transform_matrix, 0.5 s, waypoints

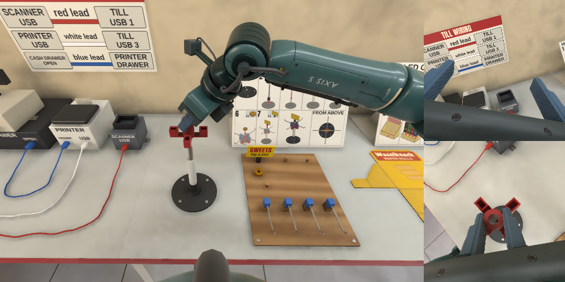R 479 52 269, 30 49 -82, 85 -52 0, 24. L 387 362 446, 98 -18 -7, -19 -88 -43, 110. Base. Head 0 42. Camera 113 0 541, 74 0 -67, 0 -100 0
right matrix: 0.427 0.853 0.302 0.479 0.697 -0.523 0.492 0.052 0.577 0.001 -0.817 0.269; gripper: 0.024
left matrix: -0.016 -0.190 0.982 0.387 -0.440 -0.880 -0.177 0.362 0.898 -0.435 -0.070 0.446; gripper: 0.110
base: 0.000 0.000 0.000
head: 0.001 0.733

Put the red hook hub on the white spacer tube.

right matrix: 0.448 0.839 0.309 0.479 0.679 -0.544 0.493 0.053 0.582 -0.011 -0.813 0.230; gripper: 0.000
left matrix: -0.016 -0.190 0.982 0.387 -0.440 -0.880 -0.178 0.362 0.898 -0.435 -0.070 0.446
base: -0.001 -0.001 0.000
head: 0.003 0.731
